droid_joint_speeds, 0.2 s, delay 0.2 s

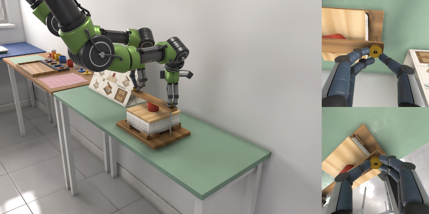R joints -5 22 67 33 -68 118, 631 -122 181, -2 -3 -100, -50 -86 3, 18, tips 0 -18 144, 12 16 145, -12 17 146. L joints -16 33 49 -37 -94 -72, 634 122 183, 0 -3 -100, 1 100 -3, 13, tips 0 16 145, 12 -20 147, -12 -8 143. Torso joints 824. Base. Camera -99 -971 631, 57 72 -39, 79 -62 1

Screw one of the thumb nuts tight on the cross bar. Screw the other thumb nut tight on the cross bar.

[-0.09, -0.13, 0.20, -0.51, 0.41, 1.05, 0.98, 0.000, 0.000, 0.000, 0.000, 0.000, 0.000, 0.000, 0.000, 0.000, 0.00, 0.00, 0.00, 0.00, 0.00, 0.00, 1.00, 0.000, 0.000, 0.000, 0.000, 0.005, -0.005, 0.000, 0.000, 0.000, 0.000, 0.000, 0.000, 0.00]
